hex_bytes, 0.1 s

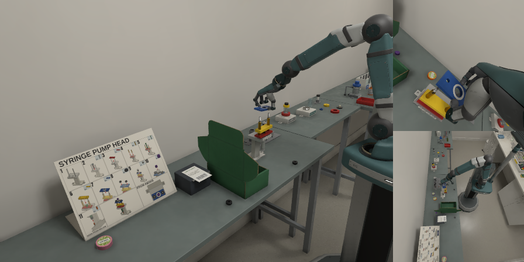R 304 488 1371, -1 100 0, -67 -1 74, 25, tips 16 19 107, 16 74 107, 6 44 63. Base. Camera 763, -2 39 92, 100 4 0

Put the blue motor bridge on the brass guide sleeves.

7FE7F982C800800800E61800800800800800800800800800800800800
